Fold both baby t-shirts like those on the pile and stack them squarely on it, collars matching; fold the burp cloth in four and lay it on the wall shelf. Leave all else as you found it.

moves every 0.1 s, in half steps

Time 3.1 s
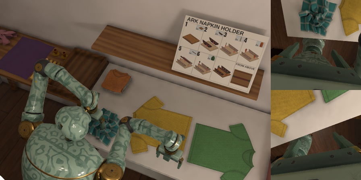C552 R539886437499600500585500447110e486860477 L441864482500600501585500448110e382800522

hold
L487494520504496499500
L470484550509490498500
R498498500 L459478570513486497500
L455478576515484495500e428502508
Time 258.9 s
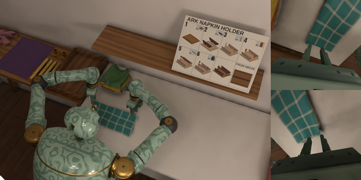C552 R494899521494599488557513581030e538847469 L432899544497599487494487401030e363847536

R489492477503536497500 L495492478501468502500
R490494475502536499504 L495492476502468500504
R487494476500534498500 L495494476502466500500
R487494476501534496497 L495494476503466503497
R490494475501536496500 L495496478503468503500
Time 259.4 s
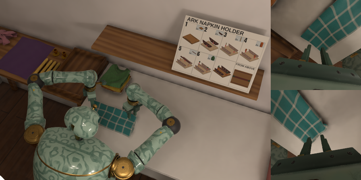C552 R491898516494599492579510561031e541842465 L431897539499599490522490403033e360842535

R490496475500536498500 L495496478504468501500
R487498476500534498500 L495498476502468500500
R487498476503534497500 L495498476501468502500
R490500475503534497500 L495500476501466502500
R491500477501534496505 L495500478504466501500
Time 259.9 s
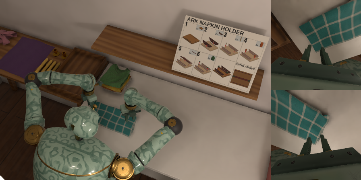C552 R488897509495600495595506531031e542837461 L430897533501600492551493414031e357838533

R489502477500536498500 L493502478503468503505
R489504477502536499497 L493504478503468503500
R491508475501534496500 L495508478504468501496
R489508477501534496500 L495510478502468500497
R487512476501534496500 L493512478501466502500
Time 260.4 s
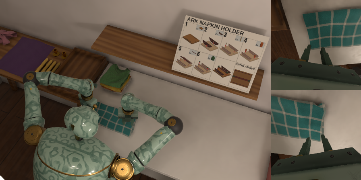C552 R485899503497600498600503498036e542833459 L428899527501600496575497434033e356834532

R489512477503536497500 L495512478503466503500
R491514477503536497500 L495514478504468501500
R491514477500534498500 L493514478504470501500e504498499
R492512482500526498500 L494512482502474500500
R493510486500518498500 L497508487502482500500
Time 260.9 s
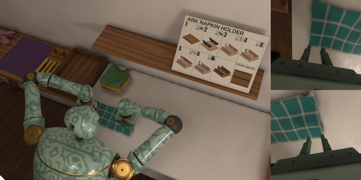C552 R483904497500600500594500466033e541830458 L427903521500600500592500461033e357833531

R496504491500510500500 L498504493502490500500
hold
R500498500500500500500
hold
L500498498500502500500
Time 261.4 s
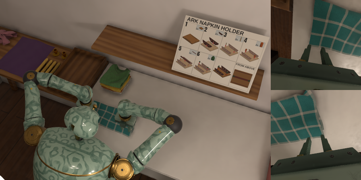C552 R482904496500600500593500463033e541829458 L427904521500600500593500463033e357832531

L503496503500508500500
L504496507500516500500
R498498500 L507494512500526500500
R498496500 L510492517500532500500
R498496500502500500500 L512492517500536500500
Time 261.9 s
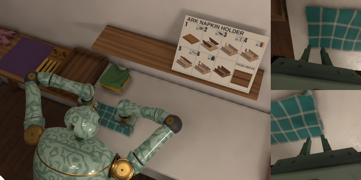C552 R482904497500600500593500463033e541829458 L429902524500600500583500444033e358834532

R498496500 L512492517500536500500
R496496499 L511492515500536500500
R496496501 L511492515500536500500
R496496501500500498500 L511492515500536498500
R496496501 L511494515500536498500
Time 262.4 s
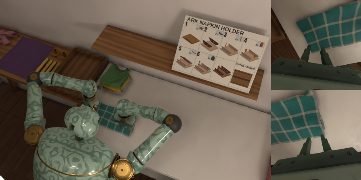C552 R481903497500600501593500463033e540828459 L432901528500600500562500421033e360837533

R494498501 L511494515500534500500
R496498501 L511494513500534500500
R495498503 L511494513500536500500
R493496502 L511496515502536499500
R493496502502500500500 L511496513502536499500
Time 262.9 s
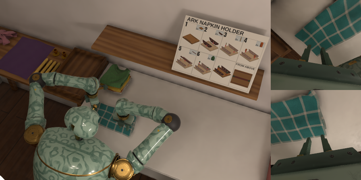C552 R480902498501600501593500463033e539828460 L435900533500600500529500404033e363840535

R493498502 L512496511500536500500
R494498501 L512494511500536500500
R491498502 L510496511500534500500
R491498502 L510496511500534498500
R493498502 L510498511500536498500
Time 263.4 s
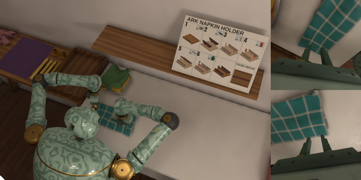C552 R478902499501600501593500463033e537827461 L438899536500600499495499400033e366844536

R493498502 L510498509500536500500
R491498502 L508498508502536500500
R491500502 L508498508502536499500
R491500502 L509498506500534500500
R493498502502500499500 L511500507500534500500
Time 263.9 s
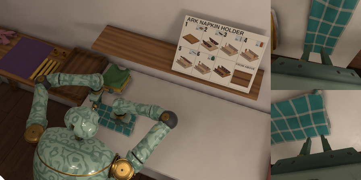C552 R476902500501600502593500463033e535827463 L441899539499600499462499408033e369847536

R491498504 L511500507500536498500
R489500504 L511498505499536498500
R489500504 L513500505498536500500
R489500504502500500500 L516500504500534500500
R486500505 L516500502500534498500
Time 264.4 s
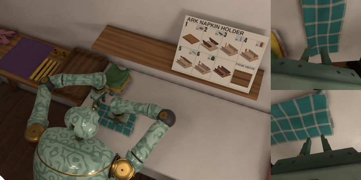C552 R473902501501600503593500463033e533827465 L444899540500600498433498426033e372851537

R486498505 L516500500499536498500
R486498507 L516502500498536500500
R484500506502500499500 L519504498500536500500
R482500506 L518502500500536498500
R482500506 L519502498499534498500
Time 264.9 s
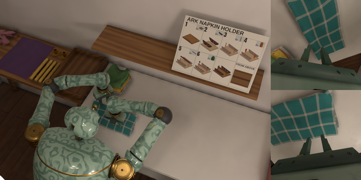C552 R469902503502600504593500463033e529826468 L449900540500600497412498453033e378855537

R482500506 L519502496500534498500
R484500508502500500500 L522502495500536498500
R482500508 L521504497500536500500
R480500507 L522504495498536500500
R479500509502500499500 L522504495499534498500e526524496
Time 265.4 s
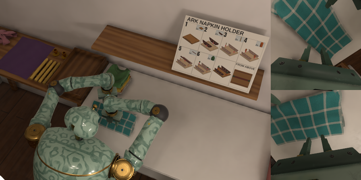C552 R464903505502600505593500463033e525826471 L455901540499600495401498486033e385859536

R479500509 L524506493500534498500
R479500509 L524506493500536498500
R480502507502500500500 L523506491500536498500
R479502509 L523506491498536500500
R479500509 L523506491498534500500
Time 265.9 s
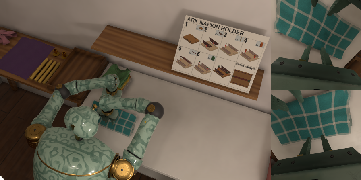C552 R458903508503600506593500463033e519826475 L462903538498600494402499520033e392864535

R479500509 L525506490500534498500
R482502508502500500500 L518504492500528498500
R486502505 L512504495500520498500
R493500502 L507502496
L503500497500502500500
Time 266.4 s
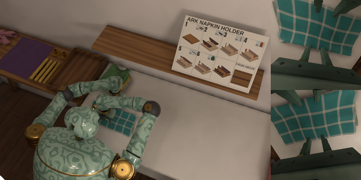C552 R455904510502600507593500463033e516826477 L466904536498600495407500538033e397867533

R499498498
hold
R500502498 L498500500
R503516497500500498500 L493514502
R503528495 L491528504500500498500
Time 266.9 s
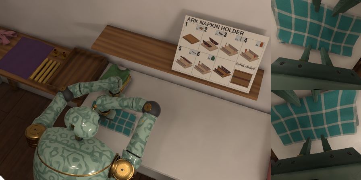C552 R455906509503600507593500463033e516827477 L465907537498600495407500538033e397868533

R501530496 L493530504
R500526498 L496526501
R500520498 L499520498
R500516498 L500516498
R500510500 L500512498
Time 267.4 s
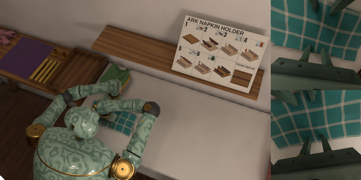C552 R455913509503600507593500463033e516831479 L464913537498600495407500538033e395873532

R500506500 L500508498
hold
R500504500
L500502500
R500504500500500500495 L500502500500500500494
hold
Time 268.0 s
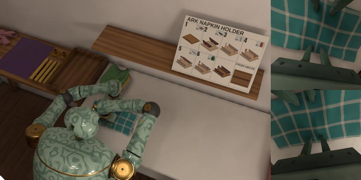C552 R455913509503600507593500463029e516831479 L464913537498600495407500538027e395874532

hold
R500504498
R500504498498500500493 L500502500500500500495
hold
hold
hold
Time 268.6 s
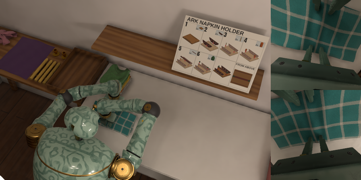C552 R455913509503600506593500463022e516831479 L464913537498600495407500538023e395874532

R500504500500500500494 L500502498500500500493
hold
hold
hold
R500504498500500498493 L500502500500500500494
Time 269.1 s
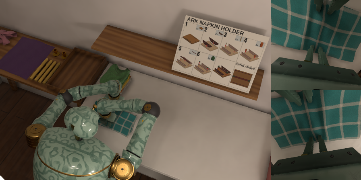C552 R455913509503600506593500463012e516831479 L464913537498600496407500537011e395874532

hold
R500504498500500500500
hold
R500504498500500500496 L500502498500500500496
hold
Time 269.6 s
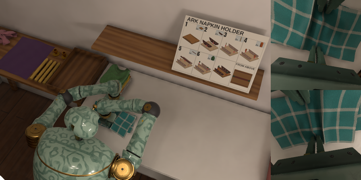C552 R455913509503600507593500463007e516831479 L464913537498600496407500537005e395874532

L498502500498500500503
hold
L500502500500500500495
hold
hold
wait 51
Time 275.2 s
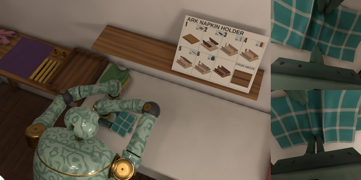C552 R455913509503600507593500463007e516831479 L464913537498600495407500537000e395874532

R500504498498500500505 L500502498500500500514
R500504498498500500515 L500500498500500500522
hold
R500502500500500500512 L498500500500500500511
hold
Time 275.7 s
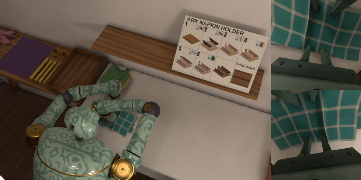C552 R455913509503600506593500463033e516831479 L464913537498600495407500537032e395874532

R500504500500500500511 L500500500500500500512
hold
R500502500500500500512 L500500500500500500511
hold
R500504498500500500513 L498500500500500500511
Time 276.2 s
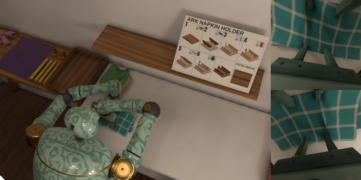C552 R455913509503600506593500463054e516831479 L464913537498600495407500537055e395874532

hold
R500502498500500498511 L500502500500500500510
hold
hold
hold
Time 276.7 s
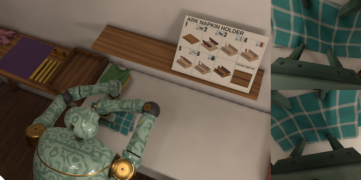C552 R455913509503600507593500463076e515831479 L464913537498600495407500537075e395874532

R500496498 L500494500
R500488498498500500497 L500486500500502500497
R502480499 L496478501
R503474497500500500495 L494474501500500500495
R507474496 L489476502
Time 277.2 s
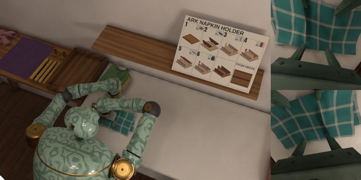C552 R456908509503600506593499463068e516829478 L463909537498600495407500538067e395870533

R512480495 L487480501
R507490496 L489488502
R502496499
hold
L500500498
hold
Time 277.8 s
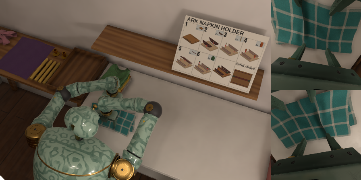C552 R457906509503600506593499463068e517827477 L462907538498600495407500537067e393868534

hold
hold
L500500500
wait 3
R502500499501494502477 L500500492500492500503
R504500499501486502468e517516498 L501502488500484500500e498504500
R502502499500480500500 L502504492500480500495e500506498
